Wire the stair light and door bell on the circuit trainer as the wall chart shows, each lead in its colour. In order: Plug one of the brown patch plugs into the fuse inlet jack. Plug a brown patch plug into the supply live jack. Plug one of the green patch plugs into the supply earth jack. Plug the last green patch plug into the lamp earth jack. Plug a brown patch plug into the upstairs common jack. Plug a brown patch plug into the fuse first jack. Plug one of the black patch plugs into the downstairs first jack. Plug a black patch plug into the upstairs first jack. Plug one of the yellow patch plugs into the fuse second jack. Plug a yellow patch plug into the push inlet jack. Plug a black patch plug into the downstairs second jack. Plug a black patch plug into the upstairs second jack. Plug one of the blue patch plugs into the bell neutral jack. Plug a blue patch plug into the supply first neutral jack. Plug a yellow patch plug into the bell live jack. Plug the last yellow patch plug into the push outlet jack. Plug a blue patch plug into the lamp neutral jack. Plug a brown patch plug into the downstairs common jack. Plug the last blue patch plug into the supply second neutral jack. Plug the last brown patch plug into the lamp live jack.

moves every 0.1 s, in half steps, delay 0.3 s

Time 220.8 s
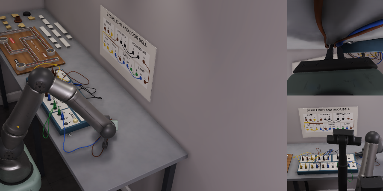C536 R476788583490553584401500488012e418694530

R500490500496494498500
R498480499492488499500
R497474501482480497500
R497470501474470494500
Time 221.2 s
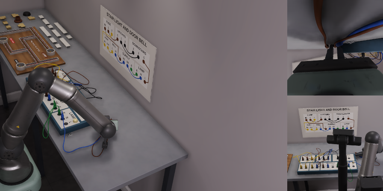C536 R476787583488555583401500485012e417694530

R496466500472464490500
R494466500468462489500
R491464501469460487500
R491464501470458483500
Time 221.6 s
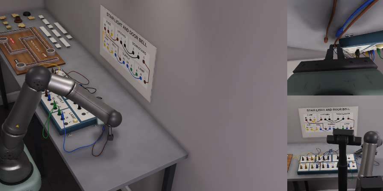C536 R475780583474571566407500463012e414693532

R488466502472460479500
R486466503473460478500
R484466502475460477500
R482470501475460477500
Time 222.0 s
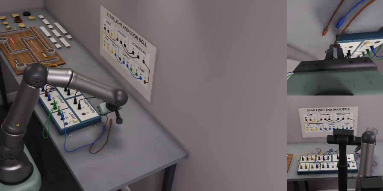C536 R474773584468585542421501439012e411692535

R477472503479460474500
R472476504481460473500
R468484504483460469500
R465490507485460468500
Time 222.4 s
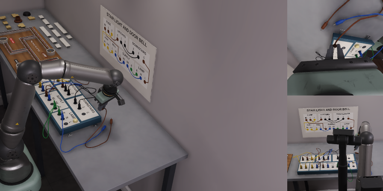C536 R469766584477596516443500418012e403690536

R463494506487460469500
R463500506490460468500
R463504506494460467500
R465504507497460466500
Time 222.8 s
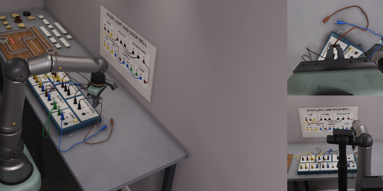C536 R462764585498600501471500404012e391687533

R465508507498460464500
R466512508501460466500
R470520505505460467500
R474526504507462468500
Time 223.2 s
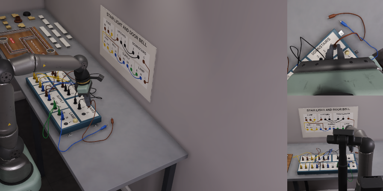C536 R454765587525597501502500400012e378685524

R483526504507466473500
R492522503507474479500
R497516501504486486500
R498510499
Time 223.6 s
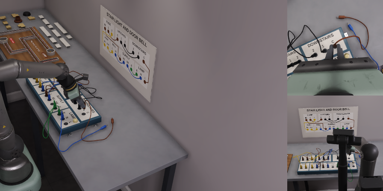C536 R448770588545588515531501405012e367686515

R500506500500498500500
hold
hold
hold
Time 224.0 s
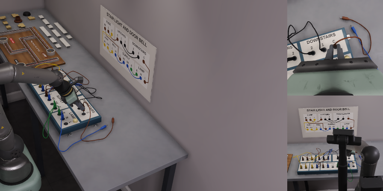C536 R448773588549585520537500407012e365686513

hold
hold
R500504500
R500508500
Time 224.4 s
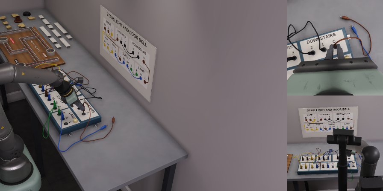C536 R448773588549585520538500407012e365686513

R500512500
R500516500
R500518500
R500518500
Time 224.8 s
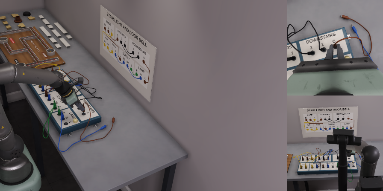C536 R448774588549585520538500407012e366686514

R500524500
R500528500
R500526500
R500518500
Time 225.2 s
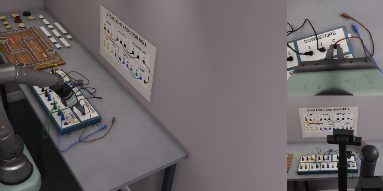C536 R448778588550584520538500407012e367686515

R500512500
R500504500
R500502500
hold
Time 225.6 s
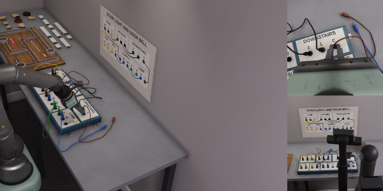C536 R448778588550584521538500407012e367686515

hold
R500502500499500502514
hold
R500500500500500500500
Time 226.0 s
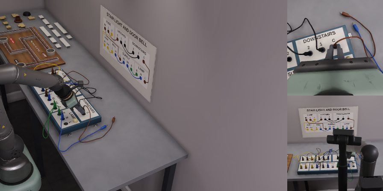C536 R448778588549585520538500407012e367686516

hold
R494494498
R487486495
R484472491498508504500
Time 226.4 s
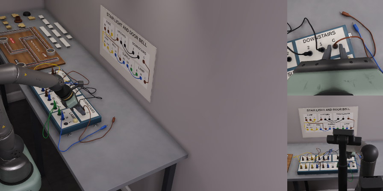C536 R448778588549585520537500407026e367686516

R487458490497524512500
R495456491497538518500
R505460493494550524500
R514466493497558529500
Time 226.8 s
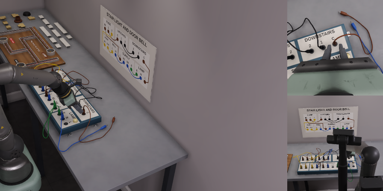C536 R445772586547587515530501405026e364687513

R520470493501560529500
R524472489503560529500
R527476487505560528500
R530482485510562528500
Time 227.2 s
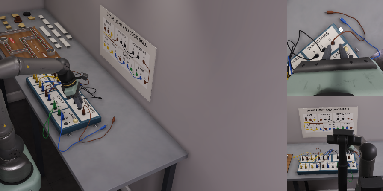C536 R447764585531595497488501401026e372685520

R532488481514562528500
R533494479518562525500
R532496476521562522500
R532500476522562520500
